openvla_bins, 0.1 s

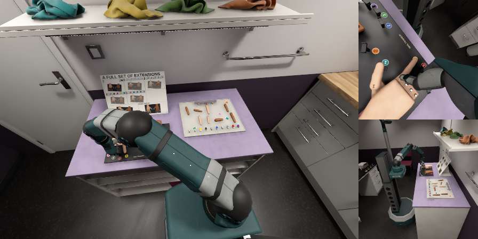R -373 154 808, -16 5 99, 22 98 -1, 0, tips 57 38 118, 21 47 122, 6 40 64. Base. Head -9 52. Camera 782, 0 -62 -78

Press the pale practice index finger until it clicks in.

128 126 125 128 128 128 0 128 128 128 128 128 128 128 128 128 128 128 128 128 128
